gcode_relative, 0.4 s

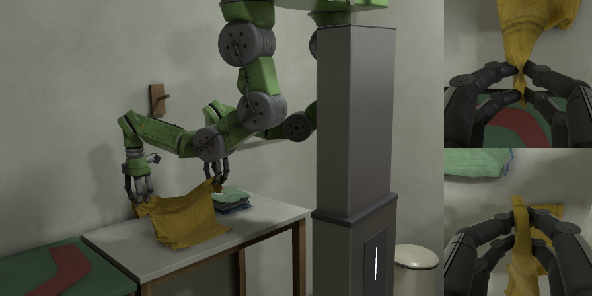R 458 -40 161, 3 0 -100, -99 10 -3, 0, tips 18 -1 144, 18 9 149, -18 7 148, -18 -7 148. L 493 278 161, 3 -4 -100, -99 10 -4, 0, tips 18 9 144, 18 -5 143, -18 -3 141, -18 9 146. Base. Camera -606 999 579, 69 -70 -20, -72 -70 -4

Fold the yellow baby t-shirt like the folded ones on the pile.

T1 G91 G1 X29.0 Y-3.5 Z-24.0
T2 G91 G1 X29.4 Y-3.1 Z-22.8 A-1.0 B0.2 C-0.1 S0.0
